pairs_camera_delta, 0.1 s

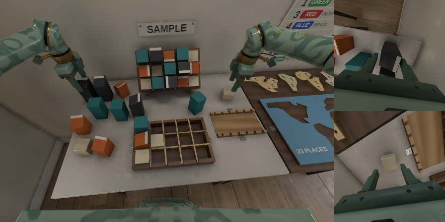R 304 -126 610, 0 57 82, -15 81 -56, 61. L -375 -123 593, 0 57 82, -3 -82 57, 62. Base. Camera 528, 0 -57 -82

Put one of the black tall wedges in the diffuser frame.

R: position x=+0 y=+0 z=-1 | L: position x=+0 y=+5 z=+6 rotation rx=+0.2 ry=+0.0 rz=+0.0 | base forward=+0 left=+0 turn_left=+0.0
